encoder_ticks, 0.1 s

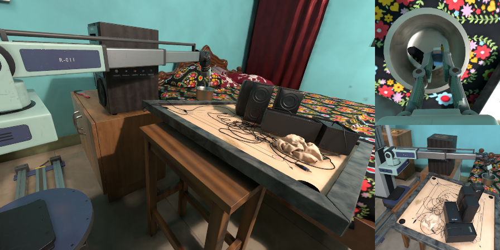R joints -6 91 294 290 3 -67 155, 1180 122 681, 40 9 -91, 48 -87 13, 17. Torso joints 375. Base. Camera 94 -714 930, 67 62 -41, 70 -71 7
1984,3087,294,290,2082,1283,3806,17,375,0,0,2048

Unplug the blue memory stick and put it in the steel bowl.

1984,3054,294,290,2087,1305,3799,0,375,0,0,2048
